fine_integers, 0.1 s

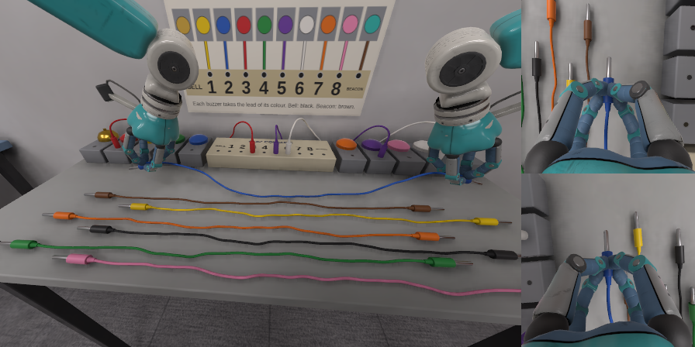R 455 -385 77, -6 -52 -85, -59 71 -39, 7, tips 0 -5 120, 6 0 121, 0 15 121, -15 0 121. L 502 242 77, 4 52 -85, 73 57 38, 7, tips 0 5 120, 6 0 121, 0 -15 121, -15 0 122. Base. Head 0 35. Camera 165 0 280, 82 0 -57, 0 -100 0
45483,-38455,7671,8614,-26920,7238,689,0,-520,12037,563,0,12058,0,1509,12074,-1495,0,12098,50151,24199,7693,-11446,-26212,-7581,659,0,487,12029,593,0,12082,0,-1512,12126,-1492,0,12165,0,0,0,9,6098

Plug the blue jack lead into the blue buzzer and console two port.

46180,-35182,10743,7778,-28097,6287,0,0,725,11192,-1486,0,10558,0,-541,10874,554,100,10848,50711,23891,10709,-10851,-27384,-6544,0,0,-760,11179,-1557,0,10532,0,638,10776,858,0,10715,-4,-1,0,12,6098
